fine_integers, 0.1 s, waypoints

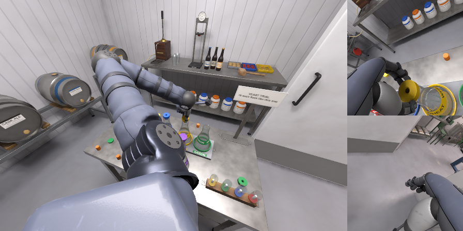R 516 -82 444, 0 0 -100, 100 0 0, 96, tips 15 -12 123, 21 106 124, 4 106 125, -13 107 122, -28 104 102. L 279 562 226, 0 0 -100, -25 -97 0, 36, tips 15 -21 124, 24 -72 125, 6 -72 125, -10 -43 56, -22 -42 51. Head 75 41. Camera 73 82 693, 20 73 -66, 96 -27 0
51556,-8175,44378,-22213,-22213,2,9600,1494,-1202,12307,2112,10564,12425,394,10632,12533,-1255,10667,12163,-2815,10435,10223,27906,56169,22620,31127,-3949,22,3618,1549,-2083,12422,2418,-7191,12511,626,-7211,12502,-991,-4282,5564,-2167,-4163,5108,13006,7148

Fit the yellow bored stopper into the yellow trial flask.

51549,-8222,44375,-22312,-22112,3,9600,1492,-1200,12307,2112,10562,12425,393,10631,12533,-1256,10666,12164,-2815,10434,10224,27895,56110,21186,31221,-3972,-87,1923,2051,-6408,10627,2104,-4882,11827,573,-5075,11723,-993,-4271,5672,-2093,-4066,5177,12988,7152
